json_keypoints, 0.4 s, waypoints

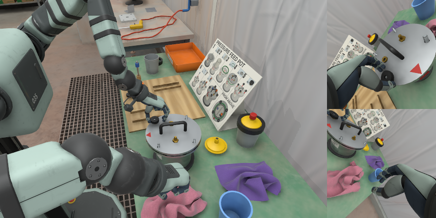R 468 -315 259, 0 0 -100, 91 42 0, 22, tips 13 22 105, 20 56 105, 5 56 105, -8 34 56. L 475 41 166, 0 0 -100, -100 0 0, 42, tips 17 -9 105, 20 -64 106, 5 -64 105, -9 -34 55. Camera 428 -576 719, 9 77 -63, 99 -14 -3
{"right": {"points": [468.2, -315.6, 378.8, 449.2, -323.9, 258.7, 487.2, -306.2, 258.8], "thumb": [12.6, 21.9, 104.7], "index": [19.6, 56.4, 105.2], "middle": [5.3, 56.4, 105.4], "ring": [-8.5, 33.7, 55.6]}, "left": {"points": [475.1, 40.3, 285.6, 443.9, 41.0, 165.7, 505.8, 40.8, 165.6], "thumb": [17.2, -9.5, 105.0], "index": [19.8, -64.0, 105.6], "middle": [5.3, -64.1, 105.3], "ring": [-8.8, -34.1, 55.0]}}

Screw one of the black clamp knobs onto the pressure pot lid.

{"right": {"points": [469.7, -311.4, 379.2, 450.5, -320.2, 259.2, 488.7, -302.3, 259.2], "thumb": [12.7, 21.5, 104.8], "middle": [5.3, 55.8, 105.4], "ring": [-8.6, 33.7, 55.8]}, "left": {"points": [449.0, 50.8, 285.6, 420.5, 51.5, 165.6, 478.0, 51.4, 165.7], "thumb": [12.6, -14.1, 104.5], "index": [19.6, -64.4, 105.5], "middle": [5.4, -64.5, 105.7], "ring": [-8.8, -34.1, 55.1]}}
